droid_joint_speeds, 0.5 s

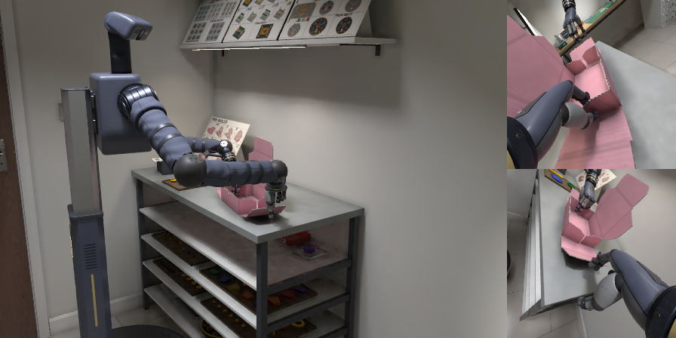R joints 19 59 -30 91 102 -57 -64, 487 -312 927, 7 14 -99, 42 89 16, 68, tips 15 6 124, 24 88 126, 6 88 125, -10 41 66, -21 39 59. L joints 37 32 -49 78 90 -63 -63, 509 103 880, -5 -17 -98, -11 98 -17, 0, tips 15 -41 124, 23 -53 125, 7 -54 125, -10 -43 56, -22 -42 51. Torso joints 810. Base. Camera -213 -1735 1457, 40 89 -23, 91 -41 0

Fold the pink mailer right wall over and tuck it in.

[-0.10, -0.19, 0.01, -0.10, 0.13, 0.11, -0.26, 0.28, 0.000, 0.000, 0.000, 0.000, 0.000, 0.000, 0.000, 0.002, 0.000, 0.000, 0.000, 0.000, 0.000, 0.000, 0.000, 0.00, 0.00, 0.00, 0.00, 0.00, 0.00, 0.00, 1.00, 0.001, -0.003, -0.002, 0.000, 0.002, -0.001, 0.000, 0.002, -0.001, 0.000, 0.000, -0.003, 0.000, 0.000, 0.000, 0.000, 0.000, 0.000, 0.000]
